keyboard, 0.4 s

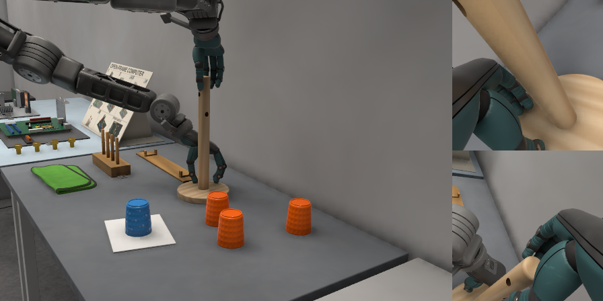R -52 163 1194, -2 100 -2, 23 2 97, 44, tips 15 17 124, 21 76 125, 4 76 126, -13 77 122. L -48 429 1236, 3 99 -10, -99 2 -11, 42, tips 15 -19 124, 21 -76 126, 4 -76 125, -13 -76 122. Base. Camera 1262, 1 27 96, 100 -2 0

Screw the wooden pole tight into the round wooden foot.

R> f1 s1 k1 q36 L> z11
